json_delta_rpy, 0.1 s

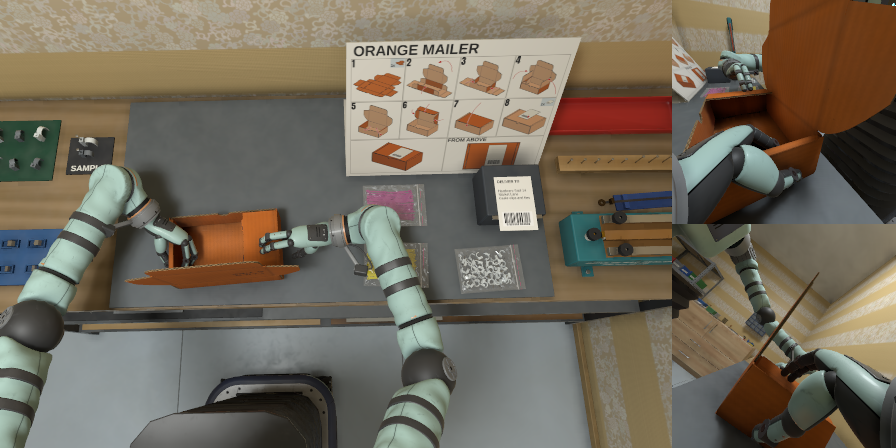R 476 -101 864, -15 68 -72, 5 73 68, 66, tips 13 0 105, 18 78 106, 3 80 105. L 454 114 833, -71 5 -70, 2 100 4, 4, tips 17 -32 104, 18 -48 105, 3 -49 102. Base. Camera 256 -208 1808, 28 0 -96, -2 -100 0

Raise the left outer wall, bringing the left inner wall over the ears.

{"right": {"position": {"x": -2.9, "y": 7.3, "z": -0.1}, "rotation": {"roll": -2.0, "pitch": 3.1, "yaw": 0.5}, "grip": 0.81}, "left": {"grip": 0.00}}
